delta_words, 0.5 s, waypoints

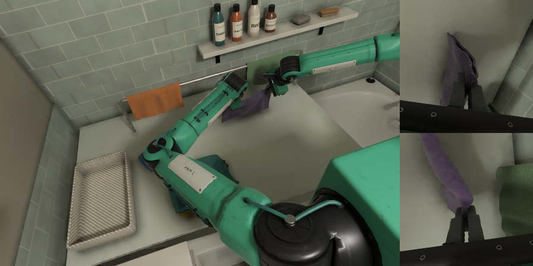R 224 691 841, -23 86 46, -20 -51 84, 6. L 47 692 781, -6 87 50, -30 -49 82, 6. Base. Camera 820, -10 74 67, 99 13 0

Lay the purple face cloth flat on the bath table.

R right 23 down 68 near 78 tipaway 9 cw 1 tipleft 3 close 1 L right 25 down 65 near 78 tipaway 8 ccw 1 tipleft 2 open 1 B500500500
